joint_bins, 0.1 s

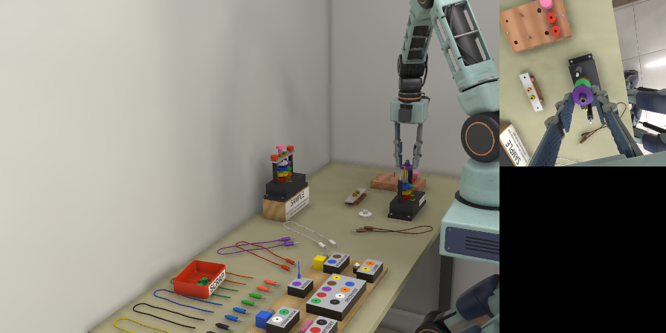R joints 28 27 -28 112 17 45 25, 313 -349 817, 0 0 -100, -100 1 0, 35. Torso joints 236. Base. Camera -141 1310 1358, 49 -82 -31, -86 -50 -5

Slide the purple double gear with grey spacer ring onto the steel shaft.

129 130 129 128 129 126 127 49 128 128 128 128
